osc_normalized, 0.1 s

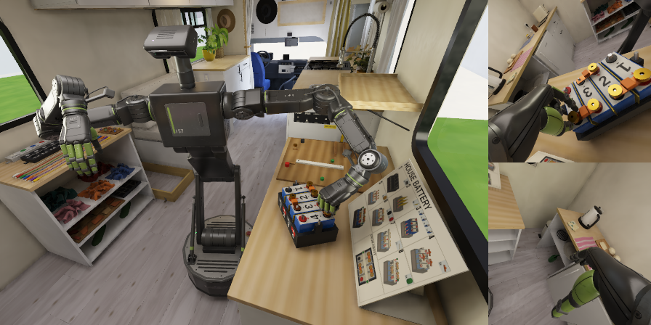R 381 -210 382, 0 -1 -100, 92 39 0, 96, tips 15 -12 123, 21 106 124, 4 106 125, -13 107 122, -28 104 102. L 349 523 137, 0 0 -100, -24 97 0, 3, tips 2 -34 124, 28 -58 126, 7 -44 70, -10 -42 61, -21 -40 57. Base. Camera 913 308 726, -82 -10 -56, -7 100 -7

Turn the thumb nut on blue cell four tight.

[0.000, 0.000, 0.000, 0.000, 0.000, 0.000, -1.00, 0.000, 0.000, 0.000, 0.000, 0.000, 0.000, 0.000, 0.000, 0.000, 0.000, 0.000, 0.000, 0.000, 0.000, 0.000, 0.000, 0.000, 0.000, 0.000, 0.000, 0.000, 0.87, 0.008, 0.011, -0.003, -0.008, -0.012, -0.003, 0.000, 0.000, 0.000, 0.000, 0.000, 0.000, 0.000, 0.000, 0.000, 0.000, 0.000, 0.000]
